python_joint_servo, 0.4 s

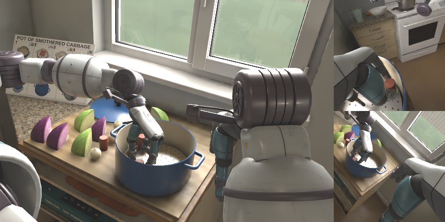R joints 34 66 44 131 -86 104 -170, 450 -453 295, 1 0 -100, 92 39 1, 119, tips 21 -14 152, 30 130 154, 6 130 154. L joints 113 21 -84 101 111 -61 -11, 560 -188 113, -35 0 -94, 0 100 0, 13, tips 22 -35 153, 23 -82 154, 9 -55 81. Torso joints 395. Base. Camera -23 -551 672, 79 39 -48, 48 -87 9
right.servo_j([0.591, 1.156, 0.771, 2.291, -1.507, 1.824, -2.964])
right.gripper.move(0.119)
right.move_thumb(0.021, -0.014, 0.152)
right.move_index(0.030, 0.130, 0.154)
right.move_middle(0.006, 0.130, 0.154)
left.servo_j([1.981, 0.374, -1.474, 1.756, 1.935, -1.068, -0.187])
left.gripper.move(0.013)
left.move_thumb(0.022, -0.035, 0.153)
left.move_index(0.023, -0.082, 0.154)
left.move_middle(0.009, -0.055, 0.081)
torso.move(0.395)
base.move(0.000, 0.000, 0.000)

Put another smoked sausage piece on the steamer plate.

right.move_middle(0.006, 0.130, 0.155)
left.servo_j([1.955, 0.375, -1.487, 1.756, 1.910, -1.050, -0.199])
left.move_thumb(0.022, -0.034, 0.153)
left.move_index(0.023, -0.083, 0.154)
